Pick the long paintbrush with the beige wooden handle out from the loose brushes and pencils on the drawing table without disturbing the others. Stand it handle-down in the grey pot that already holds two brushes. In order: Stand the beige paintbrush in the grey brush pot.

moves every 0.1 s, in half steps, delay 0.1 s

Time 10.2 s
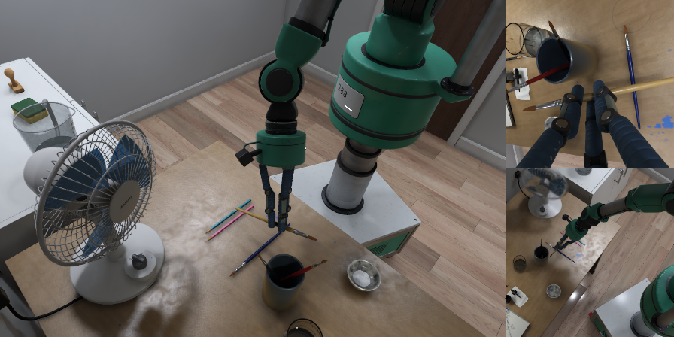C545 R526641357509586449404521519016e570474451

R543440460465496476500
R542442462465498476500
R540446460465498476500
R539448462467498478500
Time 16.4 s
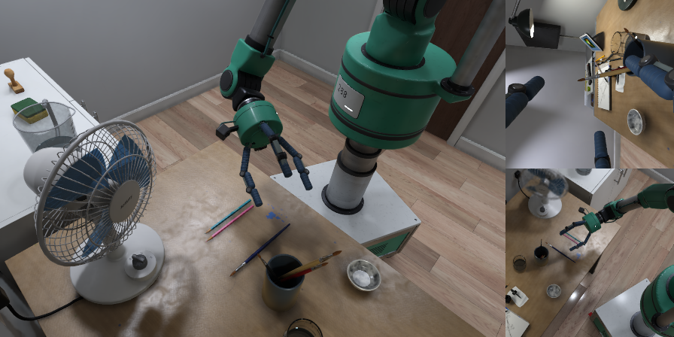C545 R526621363537525410423562485115e556494465

done
